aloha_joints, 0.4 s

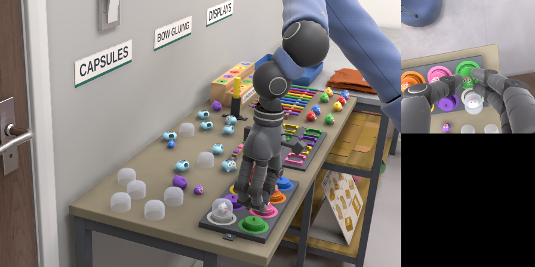R joints -17 138 28 118 -68 39 138, 614 -391 860, 0 -1 -100, 99 13 0, 15, tips 0 -20 176, 15 14 177, -15 20 178. Torso joints 295. Base. Camera 1520 266 1452, -68 -63 -37, -69 72 5
[-0.300, 2.406, 0.491, 2.057, -1.183, 0.689, 2.407, 0.10, 0.000, -0.020, 0.176, 0.015, 0.014, 0.177, -0.015, 0.020, 0.178, 0.295, 0.000, 0.000, 0.000]

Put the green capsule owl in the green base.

[-0.301, 2.398, 0.489, 2.063, -1.172, 0.682, 2.423, 0.07, 0.000, -0.018, 0.176, 0.015, 0.014, 0.177, -0.015, 0.016, 0.177, 0.296, 0.000, 0.000, 0.001]
